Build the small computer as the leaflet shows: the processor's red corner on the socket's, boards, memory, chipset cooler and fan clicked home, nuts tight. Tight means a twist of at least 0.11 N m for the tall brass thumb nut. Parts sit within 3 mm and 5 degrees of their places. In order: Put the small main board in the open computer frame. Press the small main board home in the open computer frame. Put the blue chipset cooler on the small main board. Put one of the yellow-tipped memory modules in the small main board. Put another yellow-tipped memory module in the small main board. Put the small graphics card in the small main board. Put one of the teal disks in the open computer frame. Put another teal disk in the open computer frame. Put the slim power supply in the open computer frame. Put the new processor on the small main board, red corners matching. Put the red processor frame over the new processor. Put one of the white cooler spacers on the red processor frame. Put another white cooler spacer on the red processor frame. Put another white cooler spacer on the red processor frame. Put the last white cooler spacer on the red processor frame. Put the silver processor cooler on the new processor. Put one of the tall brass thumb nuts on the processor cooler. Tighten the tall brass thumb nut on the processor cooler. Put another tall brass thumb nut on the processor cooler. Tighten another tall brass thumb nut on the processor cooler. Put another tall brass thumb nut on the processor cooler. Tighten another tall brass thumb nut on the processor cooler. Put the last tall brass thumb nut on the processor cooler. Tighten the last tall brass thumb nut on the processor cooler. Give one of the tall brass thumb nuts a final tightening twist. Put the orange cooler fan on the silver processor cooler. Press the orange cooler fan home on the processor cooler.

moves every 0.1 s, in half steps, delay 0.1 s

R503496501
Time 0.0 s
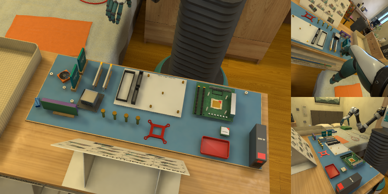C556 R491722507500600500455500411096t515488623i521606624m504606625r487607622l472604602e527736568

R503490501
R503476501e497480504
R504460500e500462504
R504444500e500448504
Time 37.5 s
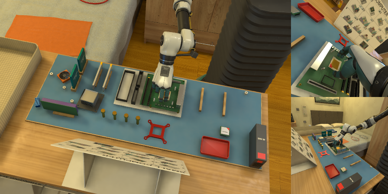C556 R537762433500600500481500402056t515512624i524582625m506583625r490540566l479539559e560707535

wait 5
R502496499
hold
R502498499
R502498499
hold
hold
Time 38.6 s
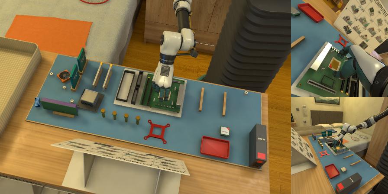C556 R537762433500600500481500402056t515512624i524582625m506582625r490540566l479539559e560707535

hold
Rt499499500i499501500m500499500
Rt500494501i498507501m499490497
Rt500486501i495515501m498471480
Rt500480499i494518499m499465461
Rt500483498i493515497m501474459
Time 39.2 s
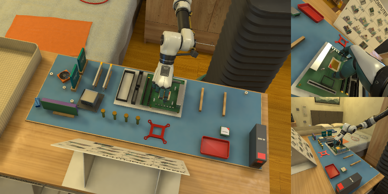C556 R537762433500600500481500402062t515498625i519597626m505553604r490540566l479539559e560707535

hold
Rt500496499
Rm501500495
Rm500501496
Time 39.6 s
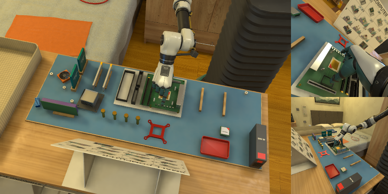C556 R537762433500600500481500402071t515488623i515605624m506543578r490540566l479539559e560707535

R504486500500492500500t500511501i500483501
R506466499500480500500i500483502
R506456499501474502500t500514501i500486501m500500499
R507462500500476500500t500512500i500490500
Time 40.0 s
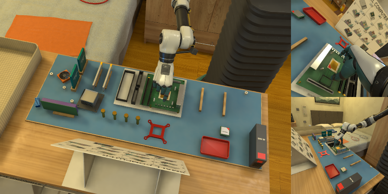C556 R538757432499600500492500400052t515500624i515589626m506544575r490540566l479539559e556702535

R507476500502484499500t500512500i500496500
Rt500505500i500496500
Rt500504500i500498500
Rt500504500i500494500
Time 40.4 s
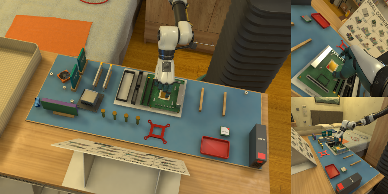C556 R539754432500600500499500400039t515510624i515583626m506544574r490540566l479539559e554699535

Rt501519498i502480497m500500497r500500498l500501498
Rt500505500i500494500m501500500r500500499l500501500
Rt500497500i500506500m500500501r500500501l500500501 B500498501
Ri499512501r500500501 B499496502
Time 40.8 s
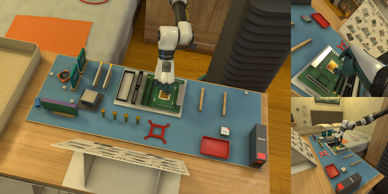C556 R539754432500600500499500400026t515518624i515574625m507544574r490540565l478539559e553699535

B498492503
B497489504
Rt500499500 B496486505
B495483506
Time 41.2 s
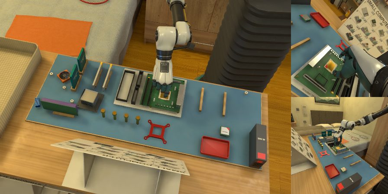C556 R535754432500600501500501400035t515513624i515581625m506544574r490540566l478539560e549699535

B494479507
B493476508
B493474509
B493472510
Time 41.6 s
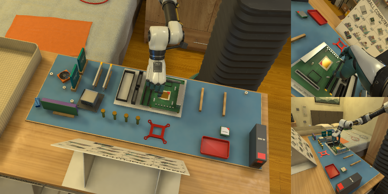C556 R528754432500600500502500400035t515512624i515581625m506544574r490540566l478539560e539699535

B492469511
B491466513
B491464513
B490463513
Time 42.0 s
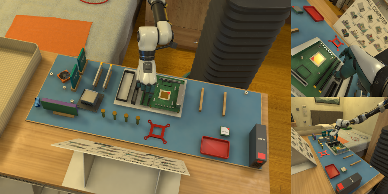C556 R518754431500600501506501400035t515512624i515581625m506544574r490540566l478539560e525699534

B489461514
B489459515
B490458515
B489457516
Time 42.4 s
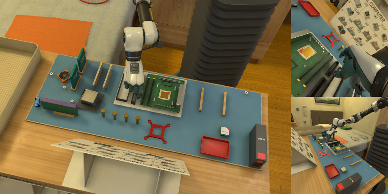C556 R505754429500600500510500401035t515512624i515581625m506544574r490540566l478539560e508699533

B489457516
B489456516
B488456516
B488456516
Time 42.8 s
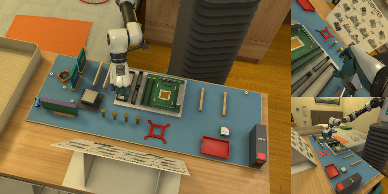C556 R490754426500600501516501401035t515512624i515581625m506544574r490540566l478539560e490699530

B488456516
B489457515
B489458515
B489458515
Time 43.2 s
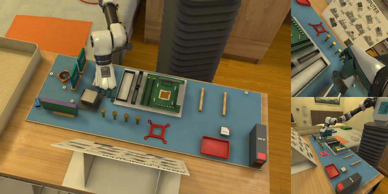C556 R478754424500600500520500402035t515512624i515581625m506544574r490540566l478539560e472699527

B490460514
B490461514
B490463514
B490464513
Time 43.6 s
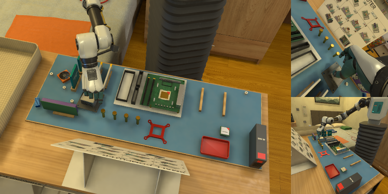C556 R465754420500600500524500403035t515512624i515581625m506544574r490540566l478539560e455699523

B491467512
B492469511
B493471510
B493475509
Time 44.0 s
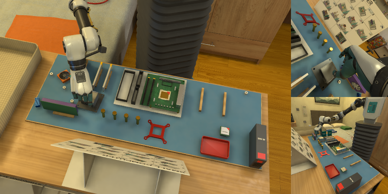C556 R457754417500600500527500404035t515512624i515581625m506544574r490540566l478539560e442699520

B494477508
B495480508
R502496501 B496483507
B496486505
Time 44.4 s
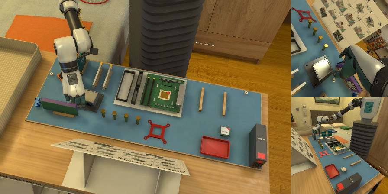C556 R451754415500600500529500404035t515512624i515581625m506544574r490540566l478539560e434699517

B497489503
B498492503
B499496502
hold
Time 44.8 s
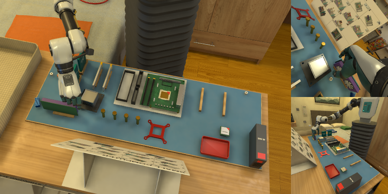C556 R449754414500600500530500405035t515512624i515581625m506544574r490540566l478539560e431699516

hold
R477480489
R445468478
R416468469
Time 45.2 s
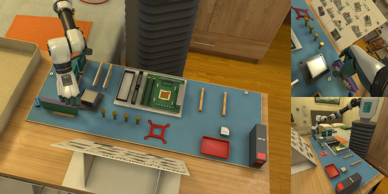C556 R444751412500600500530501405035t515512624i515581625m506544574r490540566l478539560e429695514

R404482468
R395492476500498500500
R393498493
R398504521
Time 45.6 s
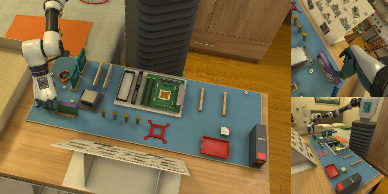C556 R423749407500600501531501405035t515512624i515581625m506544574r490540566l478539560e430691507

R407512549
R420522571
R434530578498500500500
R464538554
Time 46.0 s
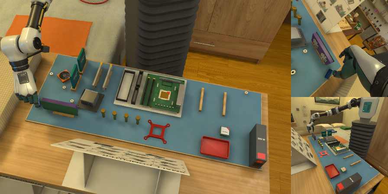C556 R405755418500600500531500405035t515512624i515581625m506544574r490540566l478539560e422681513

R489542523
R507534504
R508520500
hold
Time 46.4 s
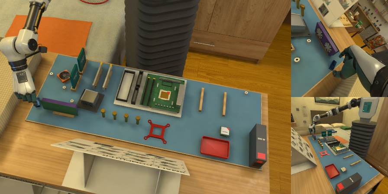C556 R404762421500600500531500405035t515512624i515581625m506544574r490540566l478539560e424685513

hold
hold
hold
hold
